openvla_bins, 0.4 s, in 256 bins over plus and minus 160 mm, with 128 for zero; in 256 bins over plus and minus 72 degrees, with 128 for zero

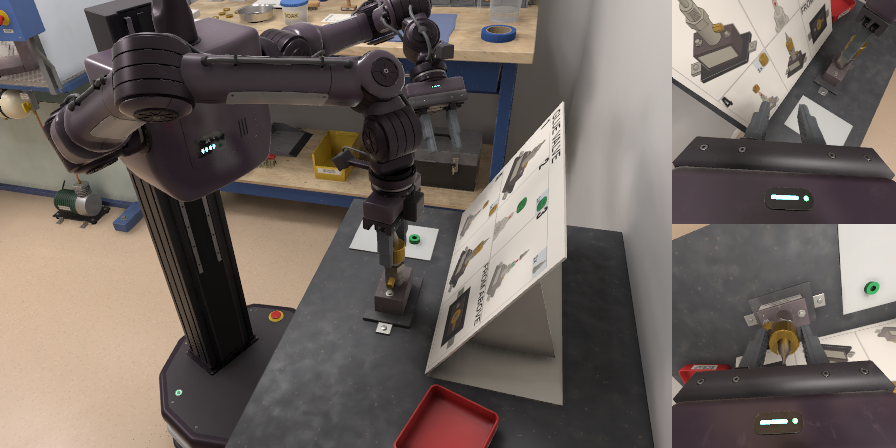R 92 41 866, 7 80 60, 49 -55 68, 43. L 201 -145 990, 19 97 -14, -98 17 -12, 36. Base. Camera 670, -7 -80 -60

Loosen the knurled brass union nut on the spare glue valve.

128 128 128 128 128 128 6 128 128 128 128 128 128 83 128 128 128
